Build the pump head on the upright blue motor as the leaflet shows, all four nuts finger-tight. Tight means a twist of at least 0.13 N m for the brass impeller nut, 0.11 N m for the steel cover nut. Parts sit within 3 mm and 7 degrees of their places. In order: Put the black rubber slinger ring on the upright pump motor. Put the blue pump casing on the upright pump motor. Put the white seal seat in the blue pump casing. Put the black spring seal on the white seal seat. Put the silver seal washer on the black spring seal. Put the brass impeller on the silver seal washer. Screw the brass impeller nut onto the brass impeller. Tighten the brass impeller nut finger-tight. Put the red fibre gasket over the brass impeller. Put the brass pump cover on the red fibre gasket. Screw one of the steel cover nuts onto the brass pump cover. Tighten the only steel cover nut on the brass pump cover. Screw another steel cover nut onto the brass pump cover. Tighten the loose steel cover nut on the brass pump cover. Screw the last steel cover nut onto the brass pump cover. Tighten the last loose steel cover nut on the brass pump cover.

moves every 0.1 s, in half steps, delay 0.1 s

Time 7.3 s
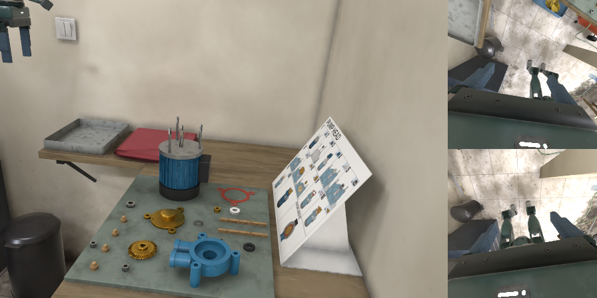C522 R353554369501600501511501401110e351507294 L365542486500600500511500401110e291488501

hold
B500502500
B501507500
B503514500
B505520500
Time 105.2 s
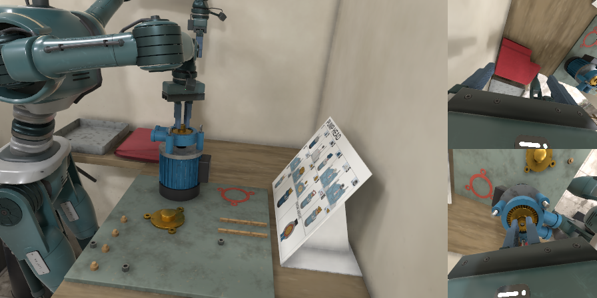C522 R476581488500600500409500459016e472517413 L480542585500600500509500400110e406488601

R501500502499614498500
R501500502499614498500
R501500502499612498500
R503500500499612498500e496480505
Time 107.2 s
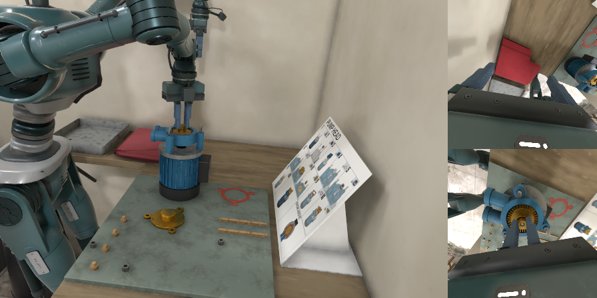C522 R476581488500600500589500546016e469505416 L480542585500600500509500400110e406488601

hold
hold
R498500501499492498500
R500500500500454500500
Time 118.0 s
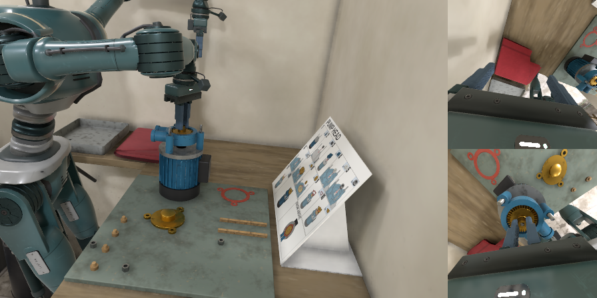C522 R476581488500600500437500422016e472520413 L480541585500600500509500400110e406488601

R500500500499616498500
R500500500499616498500e498486504
R501500502499616498500
R501500502499616498500
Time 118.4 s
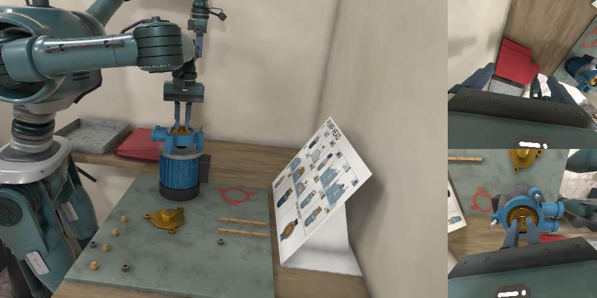C522 R476581488499600500400499494016e472518413 L480542585500600500509500400110e406488601

R503500500499616498500e497482502
R503500500499616498500
R502500499499616498500
R503500500499614498500
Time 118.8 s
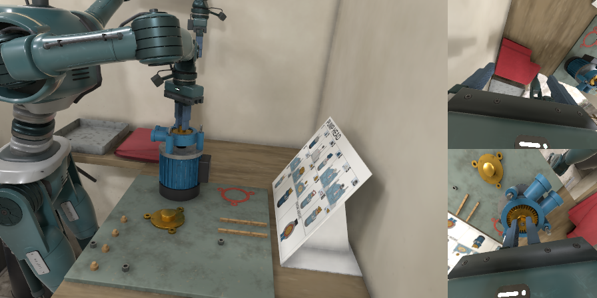C522 R476581488499600501429499571016e471515414 L480542585500600500509500400110e406488601

R503500500498598497500
R503500500498582497500
R502500499499564498500e496484505
R502500499499550498500
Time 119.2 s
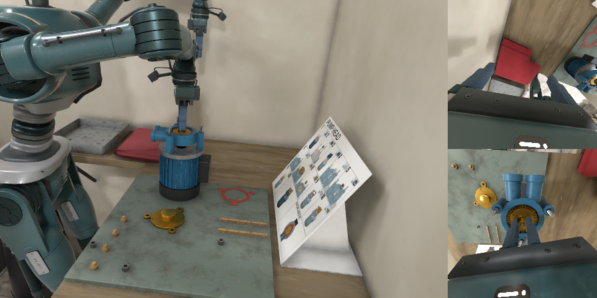C522 R476582488500600500488500599016e471513414 L480542585500600500509500400110e406488601

R502500499499538498500
R502500499500530500500
R502500499500518500500
R500500500500492500500
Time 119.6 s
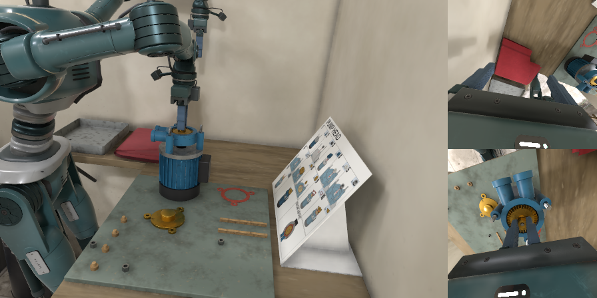C522 R476582488500600501512499599017e470511415 L480542585500600500509500400110e406488601

hold
hold
hold
hold
R500500500500512500500
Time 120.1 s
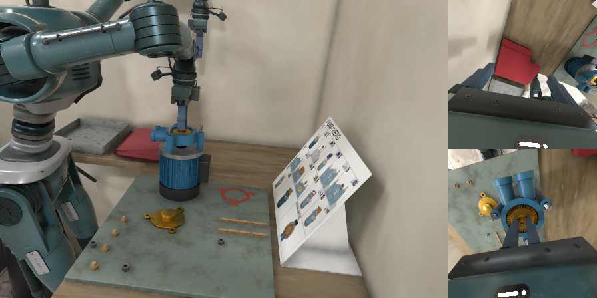C522 R476582488500600501507499600016e470511415 L480542585500600500509500400110e406488601

R500500500500524500500
R500500500500522500500
hold
hold
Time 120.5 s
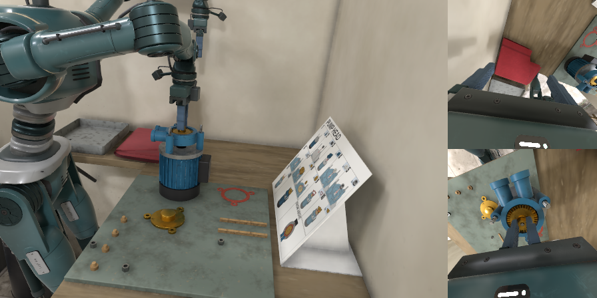C522 R476582488500600501517499599017e470511415 L480542585500600500509500400110e406488601

R500500500500504500510
hold
hold
hold
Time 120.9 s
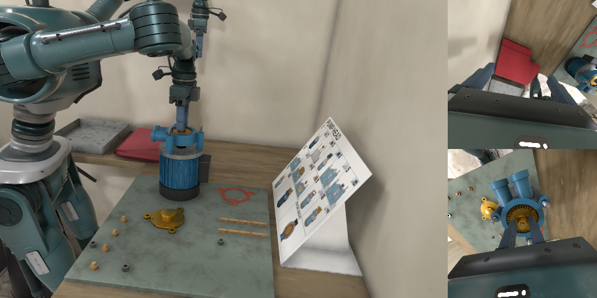C522 R476582488500600501519499598027e470511415 L480542585500600500509500400110e406488601

hold
hold
R507486500500494500540
R520476500500486500540
R552480499500466500540
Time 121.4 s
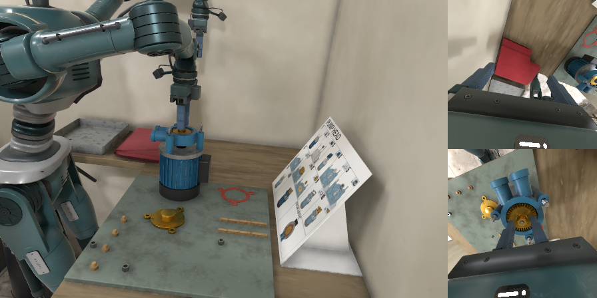C522 R478580488500600501516499599038e470510415 L480542585500600500509500400110e406488601

R584494500498446501540
R609502500498430501540
R620504501500420500540
R619512500502412499537
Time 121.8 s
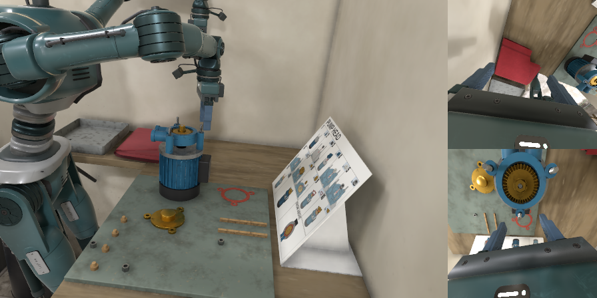C522 R496578488500600500476500597074e471514417 L480542585500600500509500400110e406488601

R612526500502408499500
R592558500499412498500
R570590501499422498500
R540614500500432497500
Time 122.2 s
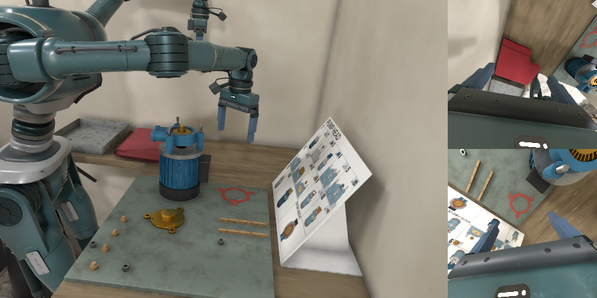C522 R517587488499600500423500564106e474523426 L480542585500600500509500400110e406488601

R516620501500442497500
R503616500500452497500
R500602500500460500500
R500576500500476500500
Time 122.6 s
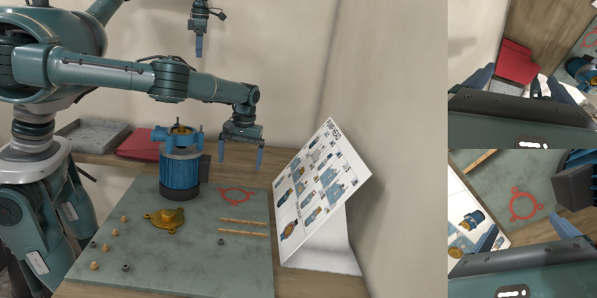C522 R521610488500600500404500530106e474537431 L480542585500600500509500400110e406488601

R498556501500490500500
R501536502
R498524501
R500514500
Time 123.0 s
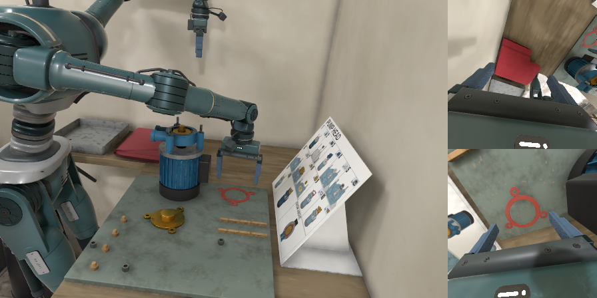C522 R521621488500600500402500522106e473545435 L480542585500600500509500400110e406488601

R500510500
hold
hold
R500500500
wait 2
R500516500500490500500
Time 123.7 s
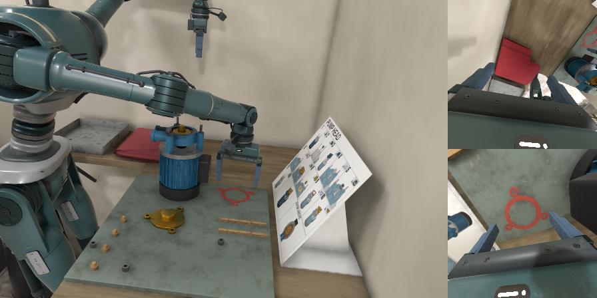C522 R521623488500600500402500522106e473546435 L480542585500600500509500400110e406488601

R498532501500482500500
R498544501500482500500
R500546503502486499500
R500538500
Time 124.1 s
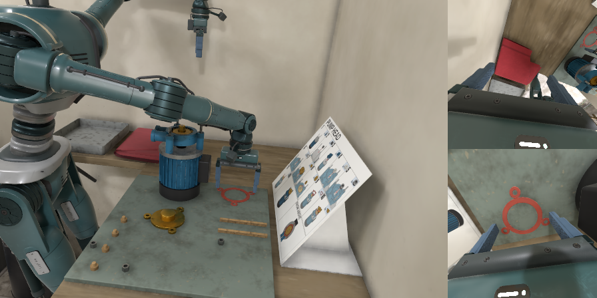C522 R521630488500600500401500512106e472549437 L480542585500600500509500400110e406488601

R500524500
R500510500
hold
hold
R500502500498500501481
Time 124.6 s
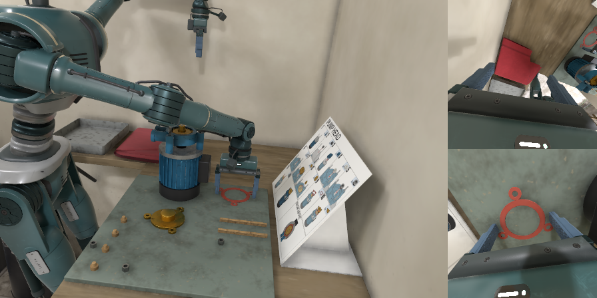C522 R521634488500600501400500510106e471553439 L480542585500600500509500400110e406488601

hold
hold
hold
hold
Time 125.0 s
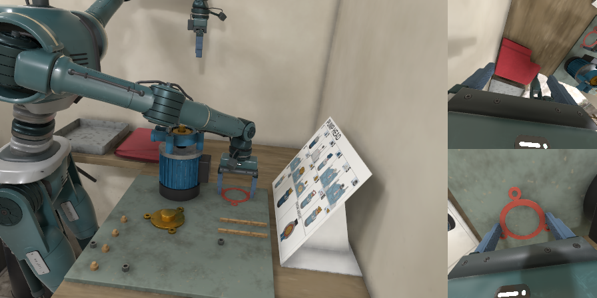C522 R521634488500600500400500510091e470553439 L480542585500600500509500400110e406488601

hold
R500502500500500500494
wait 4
R500482500
R500456500500498500500
R502422499500486500500
R500398500500474500500
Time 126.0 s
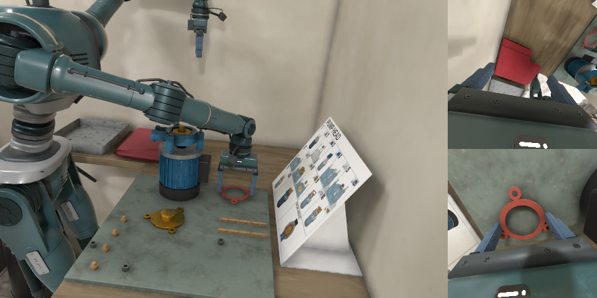C522 R521630488500600500400500509091e471550437 L480542585500600500509500400110e406488601

R500380500500464500500
R500372500500458500500e509422476
R500370500501454502500
R498370501500454503500
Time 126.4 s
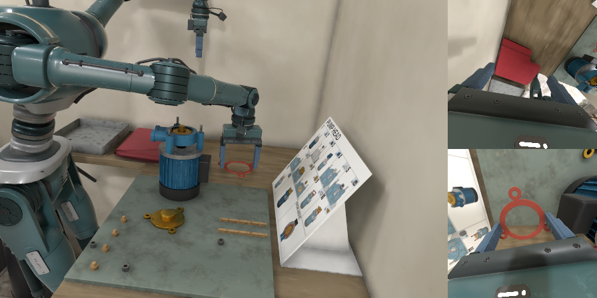C522 R521606488501600500401501485091e474536431 L480542585500600500509500400110e406488601

R493372500498452501500
R480380500500448500500
R443410500501434502500
R404444498500422503500
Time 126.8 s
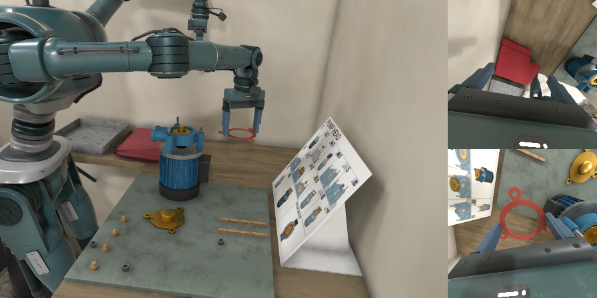C522 R519580488501600501413501451091e474522428 L480542585500600500509500400110e406488601

R380476499498418501500
R373494499500422503500
R380502499500430503500
R393502499500438503500e495494476
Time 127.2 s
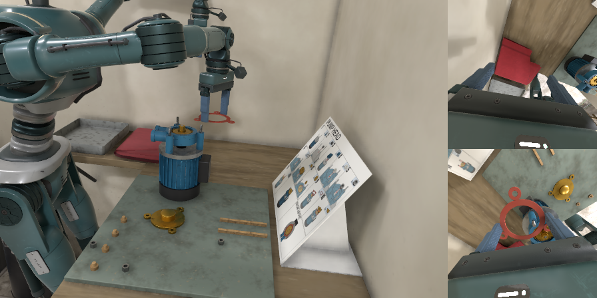C522 R496572488501600500453501411091e472517417 L480542585500600500509500400110e406488601

R421504501500454503500e496492488
R444508501500466503500e499500496
R468512501501482502500
R484514499501492502500
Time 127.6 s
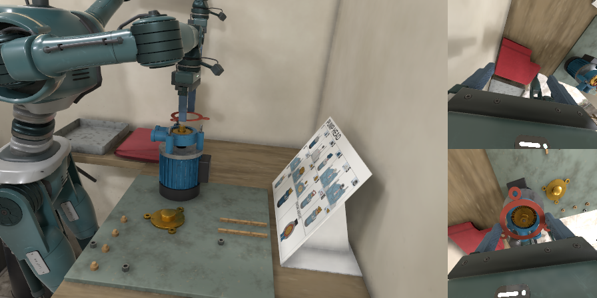C522 R478572488500600500488500401091e471516413 L480542585500600500509500400110e406488601

R494514499
R498510501
hold
hold
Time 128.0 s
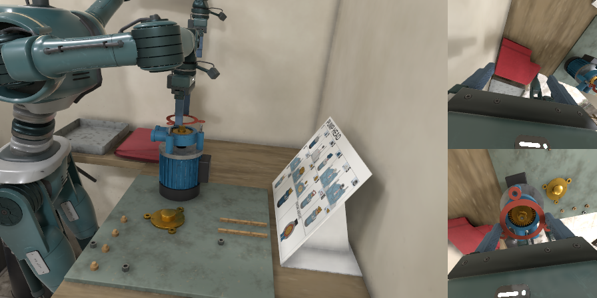C522 R476575488499600500492500400091e472518413 L480542585500600500509500400110e406488601

hold
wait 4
R500504500
R500508500
R500510500
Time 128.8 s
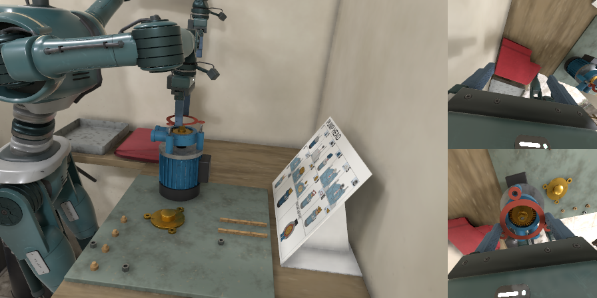C522 R476575488499600501492500400091e472518413 L480542585500600500509500400110e406488601

R500510500
R500510500
R500510500
R500510500
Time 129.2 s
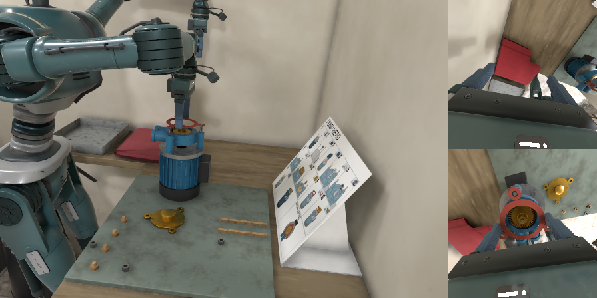C522 R476578488499600501492500400091e472519413 L480542585500600500509500400110e406488601

R500510500
R500510500
R500512500
R500512500
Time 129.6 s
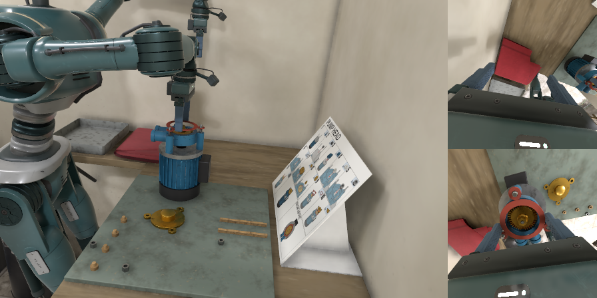C522 R476580488499600501492500400091e472520413 L480542585500600500509500400110e406488601

R500510500
R500510500
R500510500
R500508500
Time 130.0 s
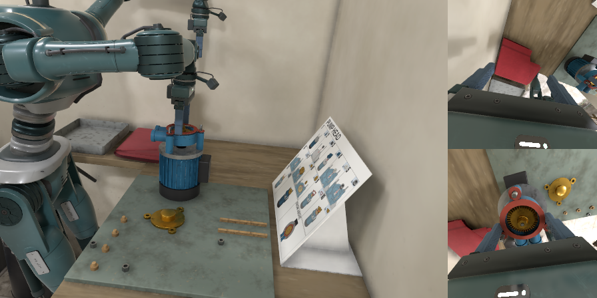C522 R476582488499600501492500400091e472521413 L480542585500600500509500400110e406488601

hold
hold
hold
R500500500500500500510
hold
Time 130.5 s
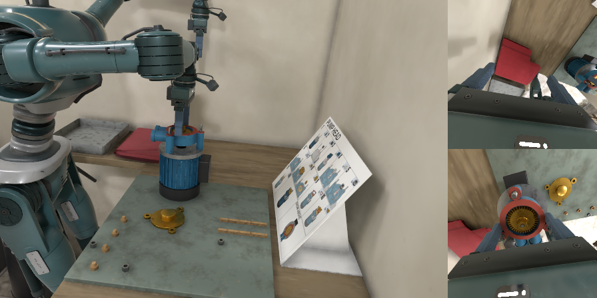C522 R476583488499600501492500400091e472522413 L480542585500600500509500400110e406488601

hold
hold
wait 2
R500486500
R500470500
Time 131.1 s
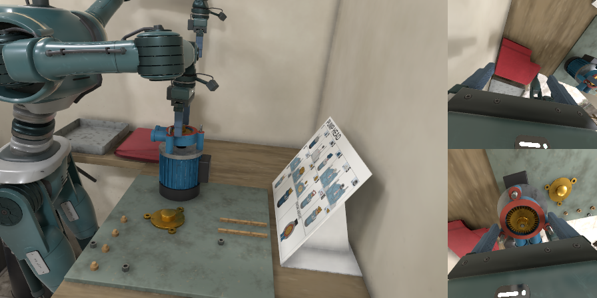C522 R476583488499600500492500400101e472522413 L480542585500600500509500400110e406488601

R500454500
R500448500
R500454500
R500466500
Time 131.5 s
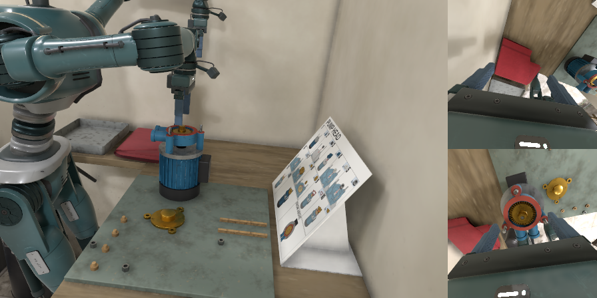C522 R476573488499600501492501400101e472518413 L480542585500600500509500400110e406488601

R502482499
hold
hold
hold
hold
